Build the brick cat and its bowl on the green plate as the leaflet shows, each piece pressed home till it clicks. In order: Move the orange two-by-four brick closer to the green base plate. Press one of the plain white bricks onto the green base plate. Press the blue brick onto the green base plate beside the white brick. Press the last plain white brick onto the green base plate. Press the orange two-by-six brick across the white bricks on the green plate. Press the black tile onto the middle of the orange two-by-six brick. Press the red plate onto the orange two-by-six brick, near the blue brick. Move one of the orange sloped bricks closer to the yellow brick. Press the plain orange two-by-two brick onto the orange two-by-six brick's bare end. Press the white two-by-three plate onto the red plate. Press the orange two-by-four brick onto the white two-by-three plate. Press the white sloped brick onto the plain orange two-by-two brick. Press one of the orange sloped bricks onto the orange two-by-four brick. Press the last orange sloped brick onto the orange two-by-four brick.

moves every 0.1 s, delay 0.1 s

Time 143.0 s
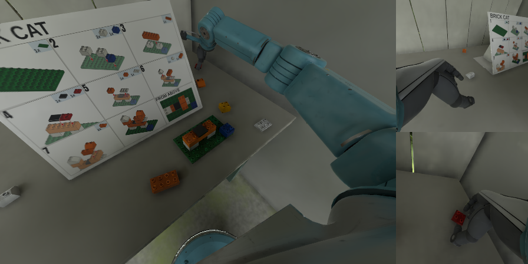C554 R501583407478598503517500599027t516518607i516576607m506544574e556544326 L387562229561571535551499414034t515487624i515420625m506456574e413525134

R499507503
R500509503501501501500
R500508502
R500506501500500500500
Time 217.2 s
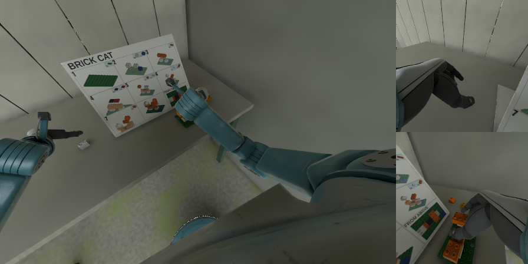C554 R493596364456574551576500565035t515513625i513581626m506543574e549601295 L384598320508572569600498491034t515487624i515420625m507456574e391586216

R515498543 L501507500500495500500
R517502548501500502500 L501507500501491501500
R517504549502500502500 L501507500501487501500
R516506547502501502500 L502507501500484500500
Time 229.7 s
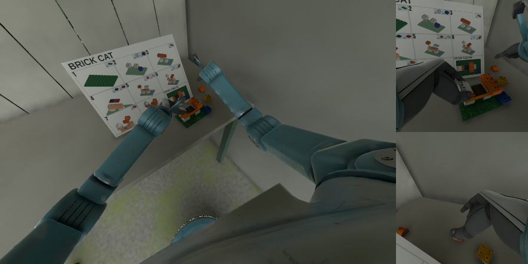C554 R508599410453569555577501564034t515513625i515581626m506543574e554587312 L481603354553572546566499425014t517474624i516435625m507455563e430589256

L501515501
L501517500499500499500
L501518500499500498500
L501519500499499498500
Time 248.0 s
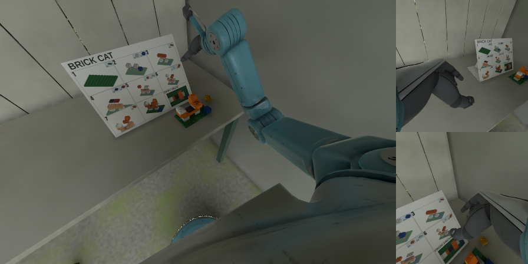C554 R490555381431567528536498593034t515513624i515581625m506543574e553580317 L385564267561570536551500414034t515487624i515420625m506456574e388521160

R496466512500484501500
R496472510500487500500
R497477508500491500500
R498484506500495500500
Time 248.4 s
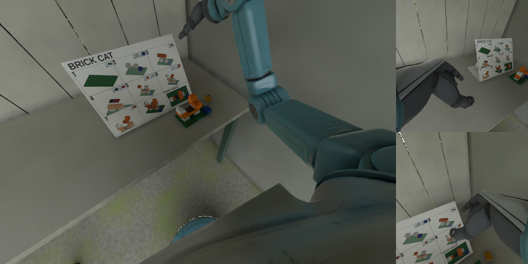C554 R488540386426567511512498599034t515513624i515581625m506543574e552567324 L385564267561570536551500414034t515487624i515420625m506456574e387521160

R498490504
R499495502
hold
hold
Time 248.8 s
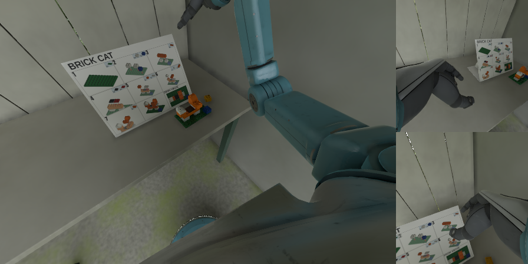C554 R487535387426567507508498600034t515513624i515581625m506543574e550562326 L385564267561570536551500414034t515487624i515420625m506456574e388521161

hold
B502498506
B506493518
B510488531
B514483543
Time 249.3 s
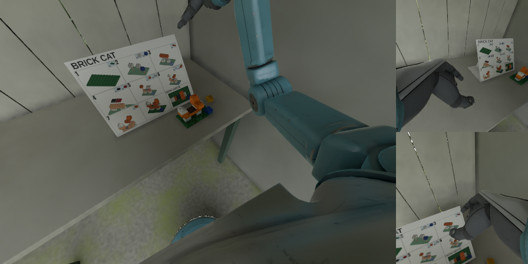C554 R487535387426567507508498600034t515513624i515581625m506543574e550563327 L385564268561570536551500414034t515487624i515420625m506456574e388521161

B517479553
B520476561
R500500500 B522475567
B523473571
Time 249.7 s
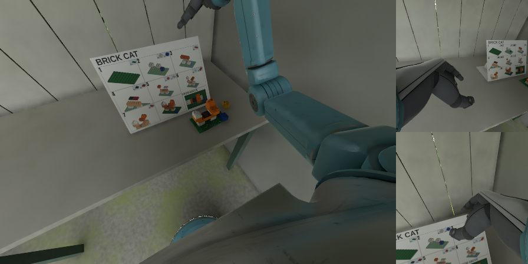C554 R487535387426567507508498600034t515513624i515581625m506543574e550563326 L385564267561570536551500414034t515487624i515420625m506456574e387521161

B524472573
B524473573
B523474570
B521476564
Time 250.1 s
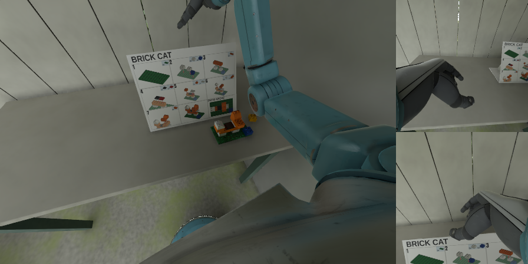C554 R487535387426567507508498600034t515513624i515581625m506543574e550563326 L385564267561570536551500414034t515487624i515420625m506456574e387521160

B519478557
B515481549
B512485538
B508490526
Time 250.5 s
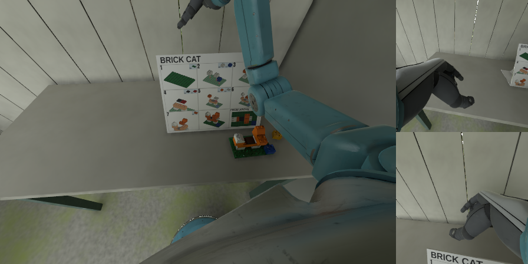C554 R487535387426567507508498600034t515513624i515581625m506543574e550562326 L385564267561570536551500414034t515487624i515420625m506456574e388521160

B504495514
hold
hold
hold
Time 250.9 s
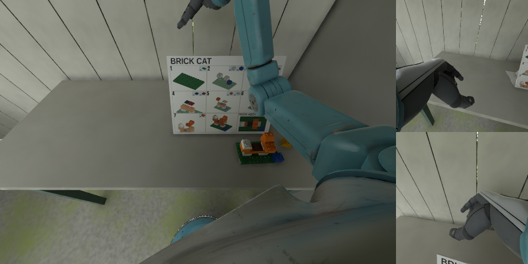C554 R487535387426567507508498600034t515513624i515581625m506543574e550563326 L385564267561570536551500414034t515487624i515420625m506456574e388521160

hold
hold
R500494500
R502487501
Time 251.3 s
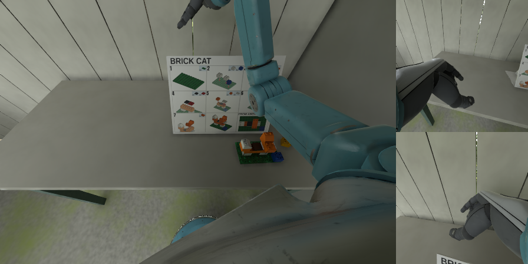C554 R487535387426567507508498600034t515513624i515581625m506543574e550563326 L385565267561570536551500414034t515487624i515420625m506456574e387521161

R509483506500499499500
R518485512
R529495519
R537506523500499499500
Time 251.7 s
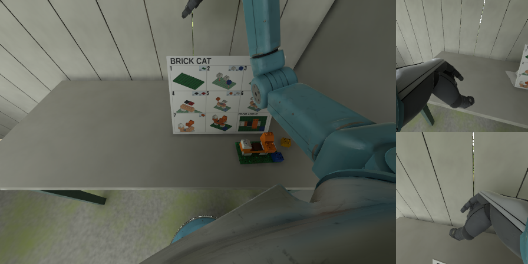C554 R493529391426567507507498600034t515513624i515581625m506543574e551557328 L385565267561570536551500414034t515487624i515420625m506456574e388521161

R542516525
R543521524500499499500
R543524523500499498500
R543525521500499498500
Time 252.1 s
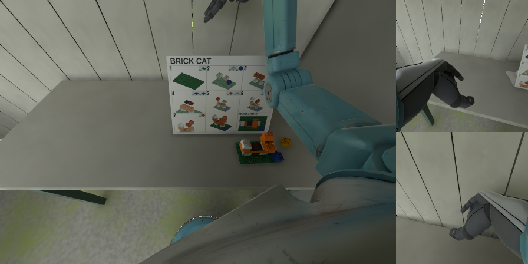C554 R510536401427569505505498600034t515513624i515581625m506543574e560557328 L385565267561570536551500414034t515487624i515420625m506456574e387521160

R542527519500499498500
R542528518500498498500
R542530517500498498500
R542531515500498498500
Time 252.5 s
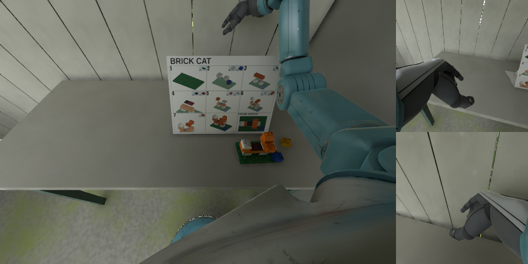C554 R529547409429571503503498600034t515513624i515581625m506543574e569559327 L385564267561570536551500414034t515487624i515420625m506456574e388521160

R541532512499499497500
R541532510499499497500
R541533508500498497500
R541534506500498498500
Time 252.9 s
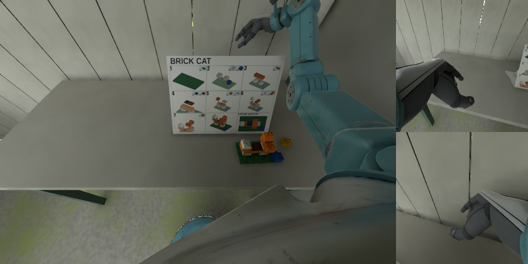C554 R547561414432573501500499600034t515513624i515581625m506543574e576559325 L385564267561570536551500414034t515487624i515420625m506456574e388521161

R540536503500498498500
R539537500500499498500
R538537496500499497500
R536538492
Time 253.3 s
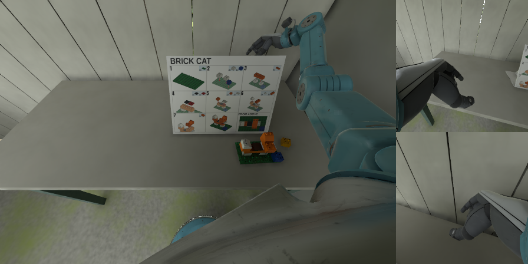C554 R564577415434575499497499600034t515513624i515581625m506543574e582557323 L385564267561570536551500414034t515487624i515420625m506456574e388521160

R534538486500499498500
R531539482499499498500
R527537478499499498500
R521534476500499499500
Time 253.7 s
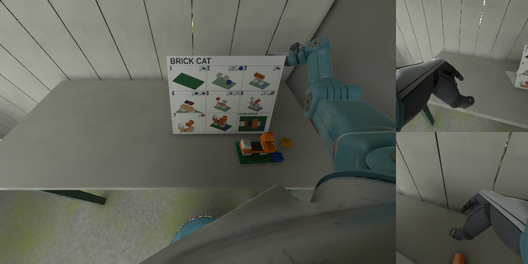C554 R578593409436577497496500600034t515513624i515581625m506543574e588562319 L385564267561570536551500414034t515487624i515420625m506456574e387521161

R515529476500499499500
R510526478
R505523482
R502519486500499499500
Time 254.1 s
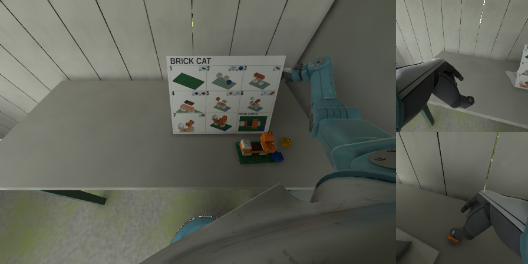C554 R584606399437577497495500600034t515513624i515581625m506543574e594573310 L385564267561570536551500414034t515487624i515420625m506456574e387521161

R501515491
R500512496
R500507499
hold
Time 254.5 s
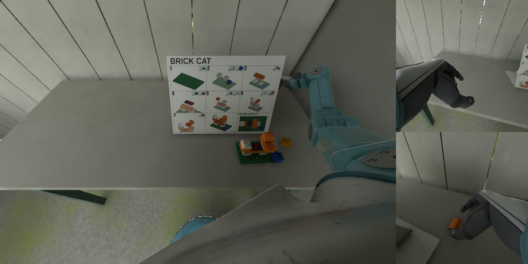C554 R585612396437578496494500600034t515513624i515581625m506543574e595578306 L385564267561570536551500414034t515487624i515420625m506456574e387521160

hold
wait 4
R500499500
hold
hold
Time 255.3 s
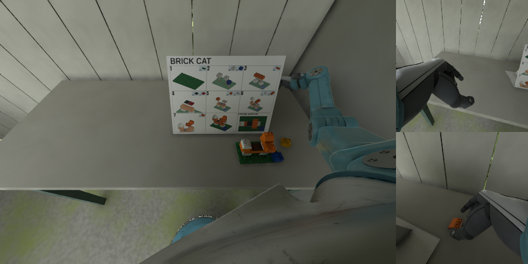C554 R585612396437578496494500600034t515513624i515581625m506543574e595578306 L385565267561570536551500414034t515487624i515420625m506456574e387521161

hold
R498501499
R496503499
R495507500
R495510500
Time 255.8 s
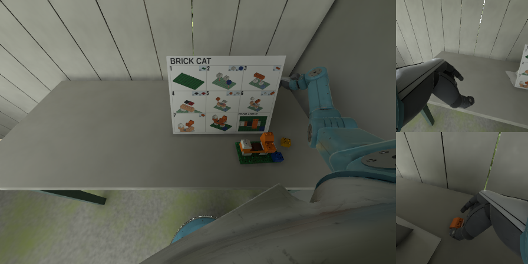C554 R584613395437578496494500600034t515513624i515581625m506543574e595578306 L385565267561570536551500414034t515487624i515420625m506456574e387521161

R496511500499500501500
R497510500
R498507500
R500505500
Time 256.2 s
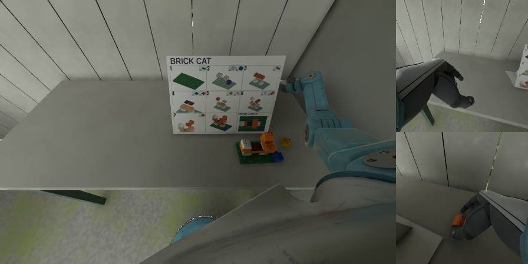C554 R582617395437577496494501600034t515513624i515581625m506543574e593579306 L385565267561570536551500414034t515487624i515420625m506456574e387521161

R501503500
R500501500
hold
hold
Rt500503500i501497500
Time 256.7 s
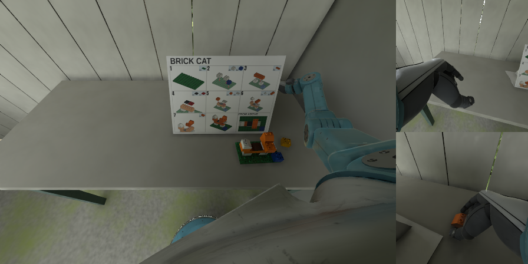C554 R582618395437577496494501600034t515513624i515581625m506543574e593579306 L385565267561570536551500414034t515487624i515420625m506456574e387521161

Rt500505500i501495500
Ri500495500
Rt500504500i500495500
Rt500504500i500495500
Ri500495500
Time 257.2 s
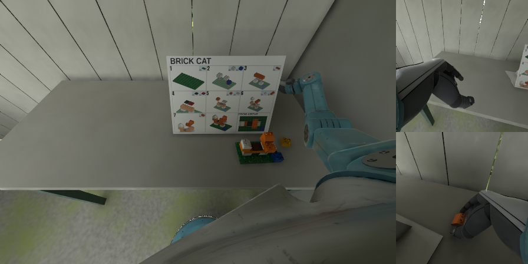C554 R582618395437577496494501600027t516518624i515575625m506543574e593580306 L385565267561570536551500414034t515487624i515420625m506456574e387521161

Rt500503500i500496500
Rt500503500i500496500
Rt500503500i500496500
Rt499503500i499496500
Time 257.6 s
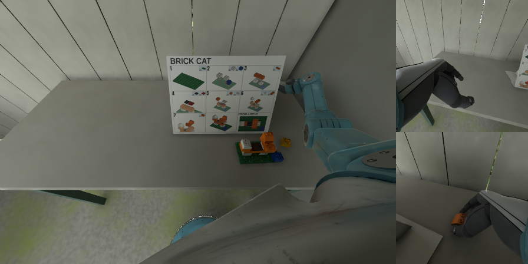C554 R582618395437577496494501600021t516521624i516570625m506543574e593579306 L385565267561570536551500414034t515487624i515420625m506456574e387521161

Rt499503500i499495500
Rt500504500i500495500
Ri501495499
Rt501513497i502487496m500500497
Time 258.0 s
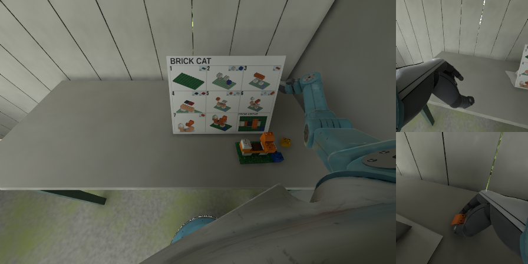C554 R582618395437577496494501600017t515523624i515567626m506543574e593580306 L385565267561570536551500414034t515487624i515420625m506456574e387521161

Rt502521494i504479492
Rt502523493i503479492m500500497
Rt502524493i503478492m500500497
Rm500500497
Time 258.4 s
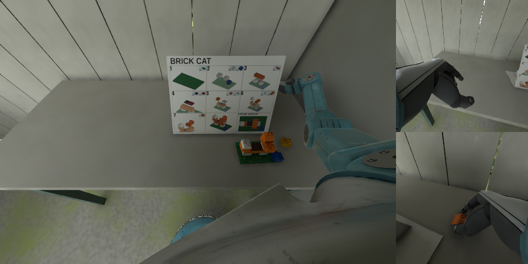C554 R582618395437577496494501600015t515525624i515565625m506543571e593579306 L385565267561570536551500414034t515487624i515420625m506456574e387521161

Rm500500497
Rm500500497
hold
R500499500m500500497
R500494500
R500487500
